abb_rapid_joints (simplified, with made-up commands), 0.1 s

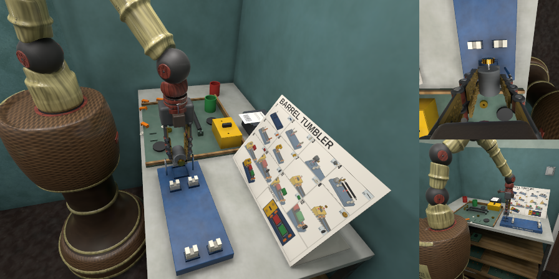R joints 36 12 31 96 0 41 47, 466 -319 127, 0 0 -100, -99 -12 0, 41. Torso joints 267. Base. Camera 448 -859 604, 17 77 -62, 98 -18 4
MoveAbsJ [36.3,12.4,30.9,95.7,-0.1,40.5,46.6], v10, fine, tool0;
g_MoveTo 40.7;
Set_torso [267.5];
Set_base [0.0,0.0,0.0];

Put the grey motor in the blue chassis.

MoveAbsJ [36.2,13.2,31.8,95.7,-0.1,38.8,46.7], v80, fine, tool0;
g_MoveTo 31.2;
